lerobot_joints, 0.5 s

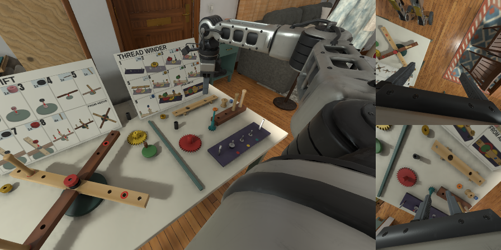R joints 95 74 -95 78 -88 90 -33, 441 -500 179, 0 0 -100, 61 -79 0, 36. L joints -4 143 18 68 140 -114 1, 340 405 546, 0 0 -100, 0 100 0, 110. Torso joints 427. Base. Head -45 44. Camera 98 -58 505, 51 -51 -69, -71 -71 0
{"right_j1.pos": 95.0, "right_j2.pos": 73.7, "right_j3.pos": -95.2, "right_j4.pos": 78.1, "right_j5.pos": -88.5, "right_j6.pos": 89.9, "right_j7.pos": -33.3, "right_grip.pos": 33, "left_j1.pos": -3.5, "left_j2.pos": 143.3, "left_j3.pos": 18.1, "left_j4.pos": 68.2, "left_j5.pos": 139.9, "left_j6.pos": -114.5, "left_j7.pos": 0.7, "left_grip.pos": 100, "t1.pos": 427.1, "forward.pos": 0.0, "left.pos": 0.0, "turn_left.pos": 0.0, "pan.pos": -44.9, "tilt.pos": 43.7}

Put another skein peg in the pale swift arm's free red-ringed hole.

{"right_j1.pos": 93.0, "right_j2.pos": 80.2, "right_j3.pos": -93.5, "right_j4.pos": 64.2, "right_j5.pos": -89.4, "right_j6.pos": 89.8, "right_j7.pos": -53.6, "right_grip.pos": 33, "left_j1.pos": -3.6, "left_j2.pos": 143.3, "left_j3.pos": 18.1, "left_j4.pos": 68.2, "left_j5.pos": 139.9, "left_j6.pos": -114.4, "left_j7.pos": 0.7, "left_grip.pos": 100, "t1.pos": 427.1, "forward.pos": 0.0, "left.pos": 0.0, "turn_left.pos": 0.0, "pan.pos": -44.8, "tilt.pos": 43.6}
